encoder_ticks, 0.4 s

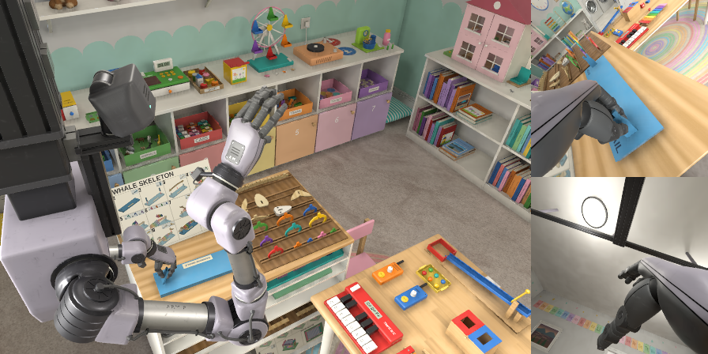R joints 57 6 132 -152 57 -170, 461 -76 909, 87 49 4, -2 -3 100, 96, tips 15 -12 123, 26 105 124, 5 106 125, -16 106 122, -40 102 103. L joints -39 6 115 5 -47 2, 214 291 56, -15 -2 -99, -99 1 15, 1, tips 15 -39 124, 21 -55 126, 5 -54 126, -12 -43 55, -28 -40 51. Torso joints 633. Base. Camera 167 -792 1388, 29 71 -64, 93 -36 2
2701,2114,3547,321,2700,115,96,15,-12,123,26,105,124,5,106,125,-16,106,122,-40,102,103,1603,2118,3352,2106,1511,2076,1,15,-39,124,21,-55,126,5,-54,126,-12,-43,55,-28,-40,51,633,0,0,2048

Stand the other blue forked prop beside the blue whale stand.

2701,2115,3547,321,2700,116,96,15,-12,123,26,105,124,5,106,125,-16,106,122,-40,102,103,1532,2103,3311,2080,1763,2072,0,17,-54,119,20,-44,121,5,-45,122,-12,-42,56,-27,-40,51,633,0,0,2048
